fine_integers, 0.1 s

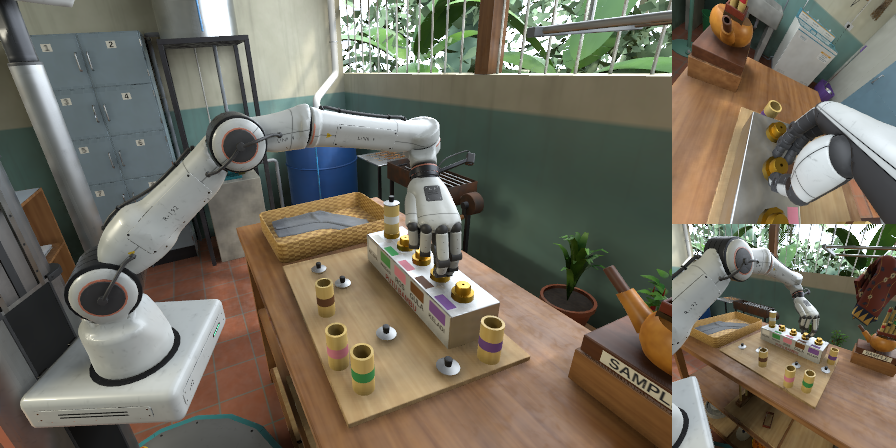R 720 132 133, 2 -1 -100, -1 -100 1, 23, tips 22 43 177, 34 87 178, 9 88 178, -14 60 80, -31 60 72. Base. Camera 518 -566 568, -3 91 -42, 100 0 -7
72006,13189,13338,31342,-84,251,2331,2181,4277,17666,3416,8675,17820,854,8801,17789,-1396,6042,7969,-3133,5976,7241,0,0,0

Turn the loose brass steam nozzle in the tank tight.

71945,13250,13339,31376,475,118,2507,2187,4221,17654,3420,8749,17816,852,8872,17787,-1409,6068,7933,-3064,5930,7271,-1,4,2
